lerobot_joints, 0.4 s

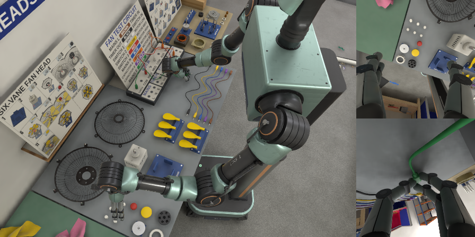R joints 11 15 47 -13 -88 72, 293 -483 820, -50 -42 -76, 33 -90 28, 0, tips 0 -7 143, 12 14 147, -12 2 142. L joints 25 17 89 17 -114 90, 530 340 1079, 0 0 -100, 0 -100 0, 126, tips 0 75 145, 12 -74 147, -12 -74 147. Torso joints 930. Base. Camera 356 581 2070, -1 -51 -86, -100 -5 5
{"right_j1.pos": 10.8, "right_j2.pos": 15.4, "right_j3.pos": 47.3, "right_j4.pos": -13.3, "right_j5.pos": -88.0, "right_j6.pos": 72.3, "right_grip.pos": 0, "right_thumb_x.pos": 0.0, "right_thumb_y.pos": -7.2, "right_thumb_z.pos": 143.0, "right_index_x.pos": 11.5, "right_index_y.pos": 13.7, "right_index_z.pos": 146.8, "right_middle_x.pos": -11.5, "right_middle_y.pos": 1.7, "right_middle_z.pos": 142.2, "left_j1.pos": 25.0, "left_j2.pos": 16.7, "left_j3.pos": 88.7, "left_j4.pos": 16.6, "left_j5.pos": -113.7, "left_j6.pos": 89.6, "left_grip.pos": 100, "left_thumb_x.pos": 0.0, "left_thumb_y.pos": 75.1, "left_thumb_z.pos": 145.4, "left_index_x.pos": 11.5, "left_index_y.pos": -74.1, "left_index_z.pos": 146.5, "left_middle_x.pos": -11.5, "left_middle_y.pos": -74.1, "left_middle_z.pos": 146.5, "t1.pos": 930.5, "forward.pos": 0.0, "left.pos": 0.0, "turn_left.pos": 0.0}

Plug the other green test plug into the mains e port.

{"right_j1.pos": 10.0, "right_j2.pos": 15.6, "right_j3.pos": 49.6, "right_j4.pos": -13.0, "right_j5.pos": -89.4, "right_j6.pos": 71.9, "right_grip.pos": 0, "right_thumb_x.pos": 0.0, "right_thumb_y.pos": 17.2, "right_thumb_z.pos": 128.1, "right_index_x.pos": 11.5, "right_index_y.pos": -17.0, "right_index_z.pos": 130.0, "right_middle_x.pos": -11.5, "right_middle_y.pos": -12.3, "right_middle_z.pos": 134.6, "left_j1.pos": 25.0, "left_j2.pos": 16.7, "left_j3.pos": 88.7, "left_j4.pos": 16.6, "left_j5.pos": -113.7, "left_j6.pos": 89.6, "left_grip.pos": 100, "left_thumb_x.pos": 0.0, "left_thumb_y.pos": 75.2, "left_thumb_z.pos": 145.4, "left_index_x.pos": 11.5, "left_index_y.pos": -74.1, "left_index_z.pos": 146.5, "left_middle_x.pos": -11.5, "left_middle_y.pos": -74.1, "left_middle_z.pos": 146.5, "t1.pos": 930.5, "forward.pos": 0.0, "left.pos": 0.0, "turn_left.pos": 0.0}
